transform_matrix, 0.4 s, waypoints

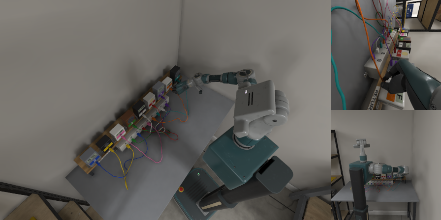R 663 -191 119, 74 18 -65, -24 97 1, 0, tips 15 37 125, 17 53 126, 6 44 66, -9 40 59, -21 40 53. Base. Camera 30 368 1119, 44 -33 -83, -60 -80 0
matrix: -0.630 -0.235 0.741 0.663 -0.148 0.972 0.183 -0.191 -0.763 0.005 -0.647 0.119; gripper: 0.000; thumb: 0.015 0.037 0.125; index: 0.017 0.053 0.126; middle: 0.006 0.044 0.066; ring: -0.009 0.040 0.059; little: -0.021 0.040 0.053
base: 0.000 0.000 0.000

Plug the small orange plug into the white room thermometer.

matrix: -0.653 -0.249 0.715 0.665 -0.160 0.968 0.191 -0.191 -0.740 0.010 -0.672 0.120; thumb: 0.017 0.060 0.116; index: 0.020 0.030 0.116; middle: 0.006 0.044 0.063; ring: -0.010 0.041 0.057; little: -0.021 0.040 0.052
